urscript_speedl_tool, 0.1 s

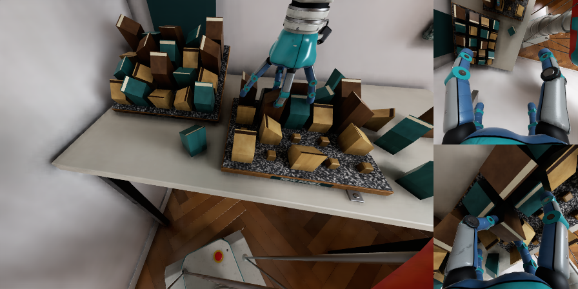R 141 187 306, 0 100 1, -17 1 -98, 38, tips 0 -26 122, 75 0 122, 0 26 122, -78 0 121. L -157 -233 260, 0 100 0, 76 0 -65, 126, tips 0 73 123, 73 0 123, 0 -73 123, -73 0 123. Base. Head -23 50. Camera 282, 0 77 64, 100 0 0

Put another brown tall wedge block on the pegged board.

speedl(in_tool([0.000, 0.001, -0.033, 0.00, 0.00, 0.00]), a=5) # right
rq_move(173) # right
set_thumb([0.000, -0.014, 0.001]) # right
set_index([0.000, 0.000, 0.000]) # right
set_middle([0.000, 0.012, 0.002]) # right
set_ring([0.000, 0.000, 0.000]) # right
speedl(in_tool([0.000, 0.000, 0.000, 0.00, 0.00, 0.00]), a=5) # left
rq_move(0) # left
set_thumb([0.000, 0.000, 0.000]) # left
set_index([0.000, 0.000, 0.000]) # left
set_middle([0.000, 0.000, 0.000]) # left
set_ring([0.000, 0.000, 0.000]) # left
set_base([0.000, 0.000, 0.00])
set_head([0.00, 0.00])
